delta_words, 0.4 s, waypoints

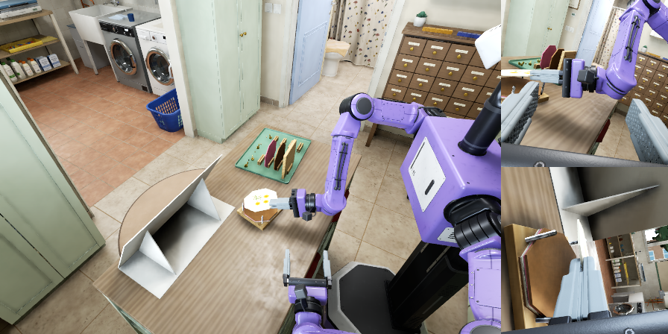R 80 776 654, -95 25 19, -22 -96 18, 2. L 154 705 403, 11 -6 99, 98 -13 -12, 94. Base. Camera 868, 0 67 74, 100 1 0

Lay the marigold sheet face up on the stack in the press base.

R right 1 down 28 near 1 tipaway 2 tipleft 3 close 2 L right 0 B500500500
